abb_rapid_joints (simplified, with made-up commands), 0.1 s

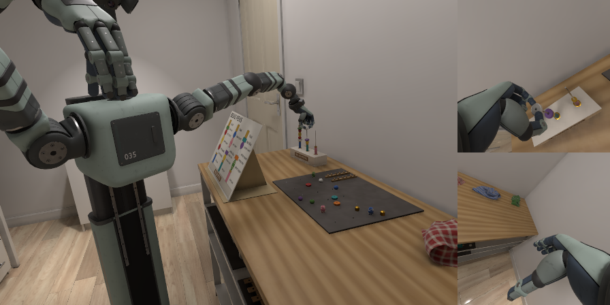R joints 158 27 53 78 75 -31 -44, 517 -221 467, 0 0 -100, 100 0 0, 81, tips 13 -10 103, 18 89 104, 3 90 105, -11 90 102. L joints 148 72 -107 33 -59 -17 45, 142 829 155, 8 -15 -99, -25 -96 13, 8, tips 15 -24 91, 15 -52 92, 6 -38 54, -8 -36 48. Torso joints 731. Base. Camera 886 -377 482, -70 65 -28, 70 71 -9
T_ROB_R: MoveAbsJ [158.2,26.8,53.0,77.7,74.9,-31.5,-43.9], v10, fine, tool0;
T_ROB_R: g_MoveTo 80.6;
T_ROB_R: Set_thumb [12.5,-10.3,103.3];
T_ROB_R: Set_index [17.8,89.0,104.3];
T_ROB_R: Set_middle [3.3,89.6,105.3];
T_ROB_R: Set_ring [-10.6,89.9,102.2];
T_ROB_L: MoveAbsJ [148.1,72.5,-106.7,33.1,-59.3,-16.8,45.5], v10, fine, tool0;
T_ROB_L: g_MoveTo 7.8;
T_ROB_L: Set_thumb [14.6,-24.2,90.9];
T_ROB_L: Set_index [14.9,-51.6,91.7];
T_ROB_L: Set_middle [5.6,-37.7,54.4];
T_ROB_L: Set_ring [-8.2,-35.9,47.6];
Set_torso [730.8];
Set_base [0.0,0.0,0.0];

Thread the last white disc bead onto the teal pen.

T_ROB_L: MoveAbsJ [143.9,73.4,-102.8,34.1,-57.8,-15.2,44.5], v200, fine, tool0;
T_ROB_L: g_MoveTo 0.0;
T_ROB_L: Set_thumb [15.3,-29.1,88.9];
T_ROB_L: Set_index [15.3,-48.1,90.4];
T_ROB_L: Set_middle [5.6,-37.8,54.4];
T_ROB_L: Set_ring [-8.2,-35.5,48.0];
